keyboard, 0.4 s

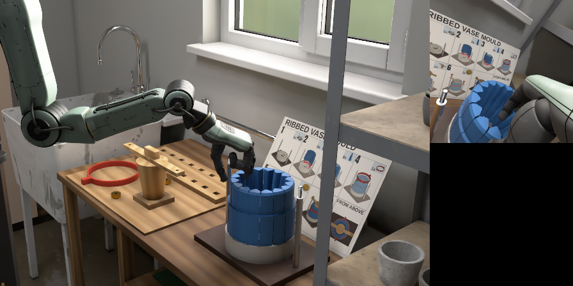R 56 583 1321, 7 99 9, 100 -7 4, 23, tips 19 27 149, 20 84 150, 8 53 81, -13 49 74. Camera 814, 0 35 94, 100 0 0

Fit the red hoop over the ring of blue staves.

> r21 s1 x1 thumb 0 1 0 middle 0 -1 3 ring 0 0 3
